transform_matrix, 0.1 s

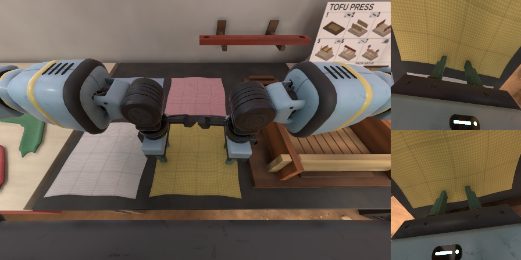R 411 -104 14, 1 0 -100, 100 -3 1, 44. L 418 98 14, -1 0 -100, -100 2 1, 44. Base. Head 0 55. Camera 228 0 403, 57 0 -82, 0 -100 0
right matrix: 0.029 1.000 0.010 0.411 1.000 -0.029 -0.004 -0.104 -0.004 0.010 -1.000 0.014; gripper: 0.044
left matrix: -0.023 -1.000 -0.006 0.418 -1.000 0.023 0.004 0.098 -0.004 0.006 -1.000 0.014; gripper: 0.044
base: 0.000 0.000 0.000
head: -0.001 0.959

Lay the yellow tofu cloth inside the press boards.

right matrix: 0.029 1.000 0.008 0.411 1.000 -0.029 -0.005 -0.104 -0.004 0.009 -1.000 0.011
left matrix: -0.025 -1.000 -0.009 0.419 -1.000 0.025 0.006 0.098 -0.006 0.009 -1.000 0.011
